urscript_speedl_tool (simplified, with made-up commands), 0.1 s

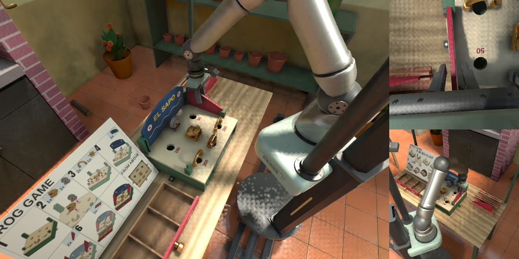R 24 611 671, 16 98 -8, -47 0 -88, 28. Base. Camera 752, -1 78 63, 100 1 0

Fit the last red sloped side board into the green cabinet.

speedl(in_tool([0.017, -0.004, -0.118, 0.00, 0.00, 0.00]), a=5)
rq_move(190)
set_base([0.000, 0.000, 0.00])
